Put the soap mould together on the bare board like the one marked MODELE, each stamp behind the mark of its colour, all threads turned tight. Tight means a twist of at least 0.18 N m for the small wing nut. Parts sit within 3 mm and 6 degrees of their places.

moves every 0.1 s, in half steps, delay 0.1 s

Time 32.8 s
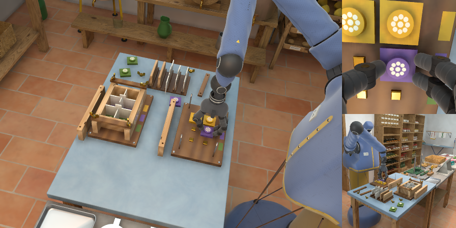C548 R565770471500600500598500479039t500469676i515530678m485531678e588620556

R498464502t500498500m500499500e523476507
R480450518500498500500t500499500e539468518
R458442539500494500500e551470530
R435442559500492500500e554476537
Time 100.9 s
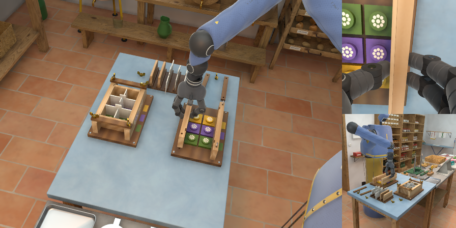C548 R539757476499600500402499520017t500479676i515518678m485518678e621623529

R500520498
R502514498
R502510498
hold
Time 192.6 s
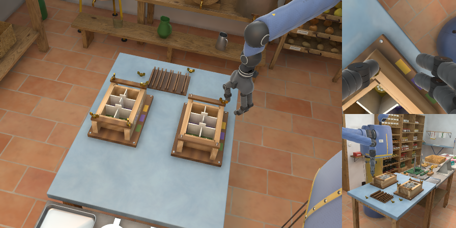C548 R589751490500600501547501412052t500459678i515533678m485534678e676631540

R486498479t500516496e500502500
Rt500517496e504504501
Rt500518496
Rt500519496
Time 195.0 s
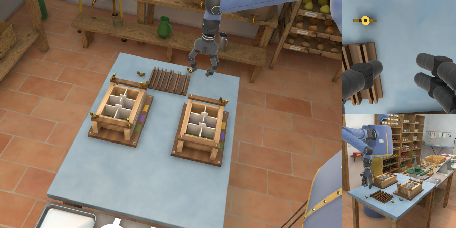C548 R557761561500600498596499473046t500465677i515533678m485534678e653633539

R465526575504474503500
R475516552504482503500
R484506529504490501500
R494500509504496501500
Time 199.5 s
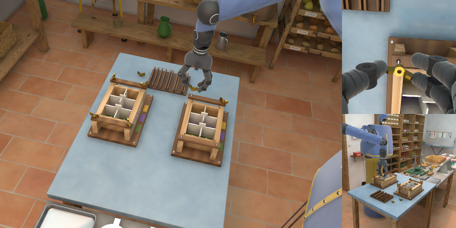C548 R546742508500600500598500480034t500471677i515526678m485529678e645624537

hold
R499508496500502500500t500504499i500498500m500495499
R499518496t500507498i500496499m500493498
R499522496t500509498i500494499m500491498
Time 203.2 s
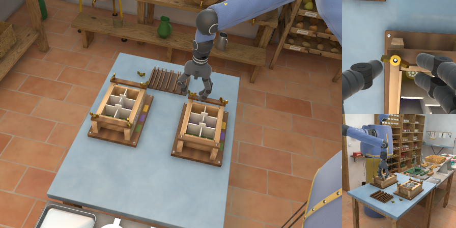C548 R547749502500600500598500479046t500465676i515533678m485534678e644628537

R516504532500490500500
R526500536500486500500
R540498526500484500500t500500501
R549496508500484500500
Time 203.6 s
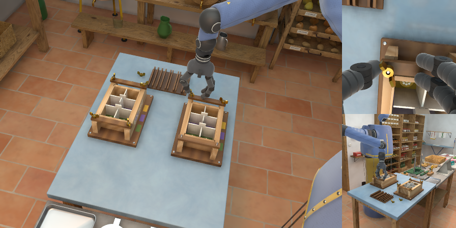C548 R551750509500600500599500488047t500464676i515533678m485534678e651629538

R546498483500482500500
R531498465500482500500e514498501
R505498452500482498500t500503499
R481496453500480498500
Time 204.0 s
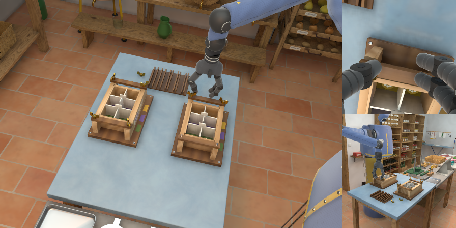C548 R559751506499600500600501499046t500465677i515533678m485534678e655628539

R459496470500480500500
R450496494500482500500
R455498522500482500500
R469498543500482500500t500497501
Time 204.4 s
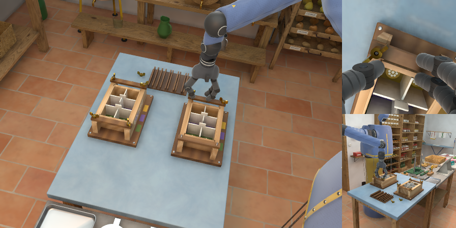C548 R551750502500600500599500513043t500468676i515533678m485534678e646628537

R496498550500482500500t500497501
R519496547500482502500t500497501e530500504
R539496530502482502500t500499500
R547496507502484500500
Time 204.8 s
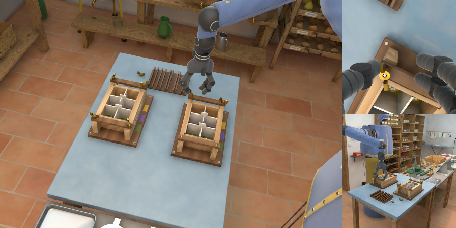C548 R551751512500600499596500526049t500463677i515533678m485534678e651627538

R544496482502484500500t500503499
R530498463500482500500t500504499
R504498448498480498500t500503499
R477496453500480498500t500501500
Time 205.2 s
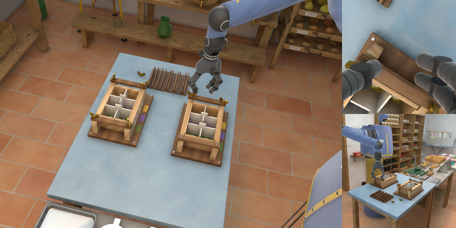C548 R558751509499600500593501538046t500466676i515533678m485534678e655628539

R455498471500480500500
R448498496500482500500t500498501e453494493
R457498524500482500500t500497501e465492493
R471498541500482500500t500497501
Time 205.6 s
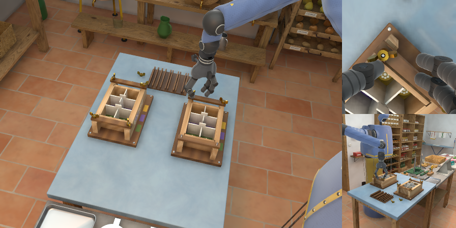C548 R550750505500600500587500550044t500467676i515533678m485534678e645626537

R496498550500482502500t500497500
R517494546500484502500
R539496528502484500500
R546496505502482500500t500502500
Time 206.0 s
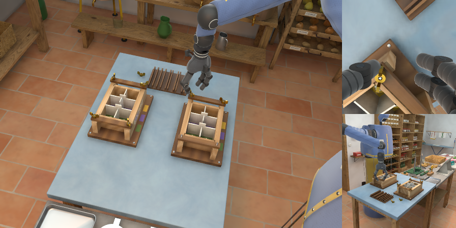C548 R549750515500600499580501561050t500461677i515533678m485534678e650626538

R541498480502482500500t500504500
R529498457500482498500t500504500
R502498449500480498500e480492496
R476498455500480500500
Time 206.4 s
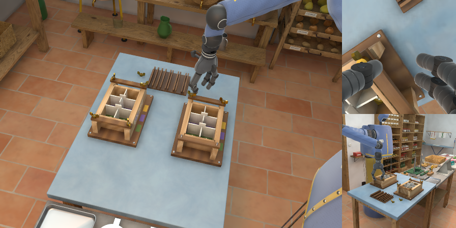C548 R556751510500600500570500571044t500468676i515533678m485534678e653626538

R454498473500480500500t500498500
R446498493500482500500t500497500
R453496521500482500500t500497500
R470496541500482500500t500497500
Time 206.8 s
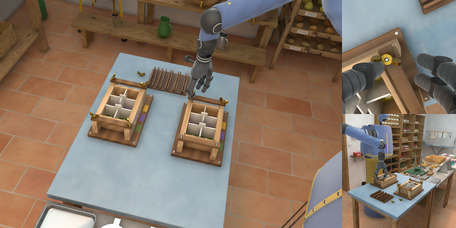C548 R547751508500600500561500579045t500466676i515533678m485534678e644624536

R497496548500484500500
R520496545500484500500
R537496528502482502500e539500508
R544496503502482502500t500503500
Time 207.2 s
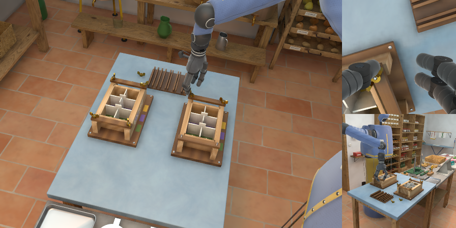C548 R547751517500600500551500586050t500462677i515533678m485534678e648624537

R540496475500482500500t500504500
R527500456500482498500
R500498449500482498500
R474498454500482500500
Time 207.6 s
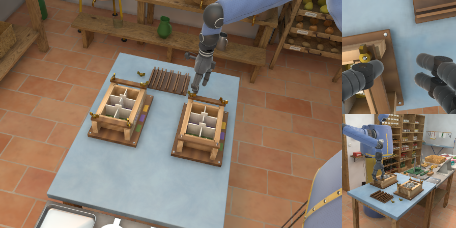C548 R554751513500600500539500592044t500468676i515533678m485534678e650624537

R452498472500482500500t500497500
R446500495500482500500
R453496521500482500500t500497500e461492490
R470496539500484500500t500498500
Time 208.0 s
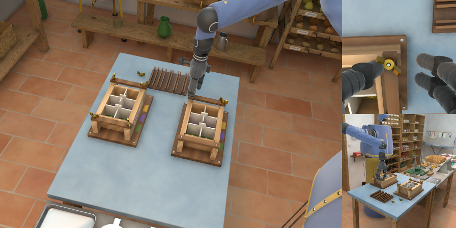C548 R544751509500600500527500596046t500465676i515533678m485534678e641622535

R497496544502496500500
R522496535502512500500t500501500
R538496516502546502500t500503500
R545496497500578500500t500505500
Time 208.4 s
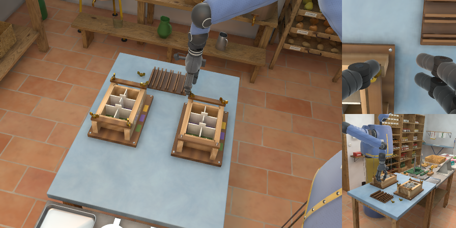C548 R544751518500600500529500596051t500460677i515533678m485534678e645623536

R548498485500594500500t500506499e543520510
R548498475500594498500t500507499e539518510
R543498466500590498500t500508499e533518509
R538498461500586498500t500508499e523516507
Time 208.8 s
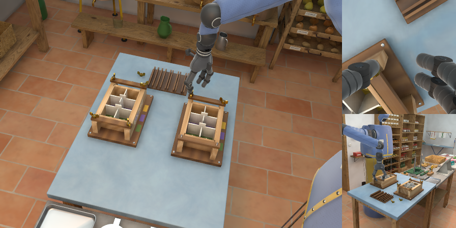C548 R552751515499600500582501558051t500461677i515533678m485534678e653627538

R533498456498576498500t500509498e514510503
R525498456498562498500t500510498
R518498459498546498500t500511498
R513498464498532498500t500513497
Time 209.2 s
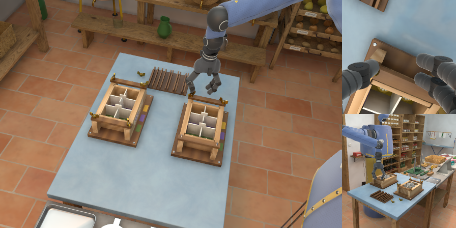C548 R557751510499600501600501507051t500460678i515533678m485534678e655628539

R512498468498518498500t500514497
Rt500515497
R509498477496496499500t500516496
Rt500517496
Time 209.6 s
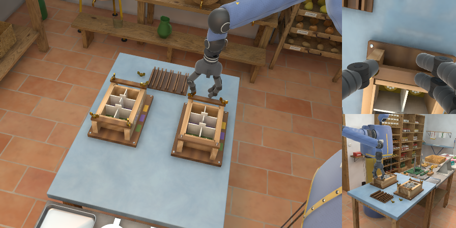C548 R557751508499600501600501491052t500459678i515533678m485534678e655629539

Rt500518496
R505496485t500519496
R500494502t500520495
R496488511t500520495
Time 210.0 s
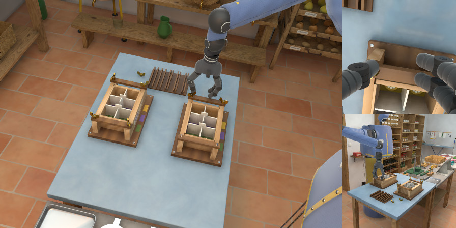C548 R557751509499600500600501492050t500462677i515533678m485534678e655629539

R498472508t500518495
R491460504t500510497
R469460512500496500500t500494502
R438476524t500487504e443480489
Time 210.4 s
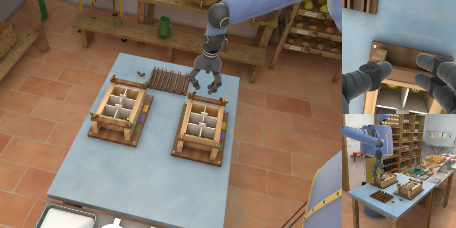C548 R555745511499600500600501495031t500480672i515533678m485534678e654627538

R407500537502498498500t500486504
R388520543502496500500
R381532544
R383534546502498500500t500498500e388518470
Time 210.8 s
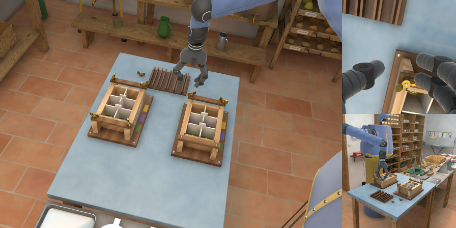C548 R535746519500600499600500497045t500466677i515533678m485534678e634626534

R385536547502498500500e383518463
R383536546502496502500
R383536546
R383536546504498503500
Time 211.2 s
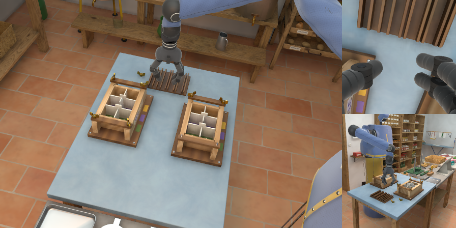C548 R510755529501600499600499499046t500465677i515533678m485534678e609631525

R382536548504496503500
R387536545
R402532540504498503500
R416526532
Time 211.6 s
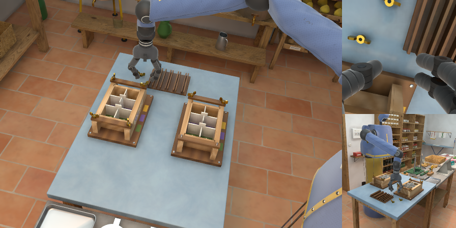C548 R486763539501600498600499501046t500465677i515533678m485534678e583641510

R436518526
R456512516504498503500
R480504506
hold
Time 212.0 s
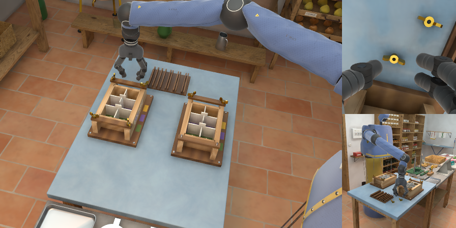C548 R473767544501600499600499503046t500465677i515533678m485534678e570649497

R504496499
hold
R503500496
R501510496
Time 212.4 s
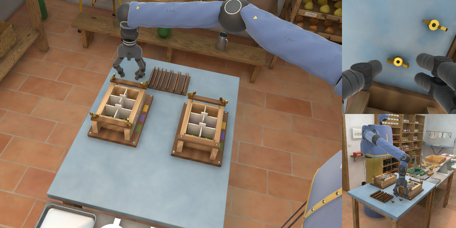C548 R473767545500600500600500503046t500465677i515533678m485534678e570649498

R500520498
R503528496502500500500
R502532498
R505528497
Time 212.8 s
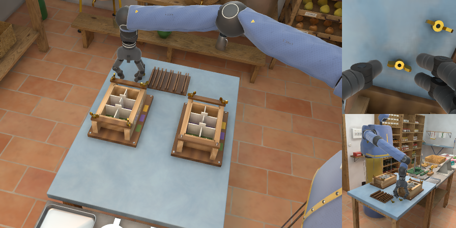C548 R473772545500600500600500503046t500465677i515533678m485534678e568653496

R503522495
hold
R505500497
hold
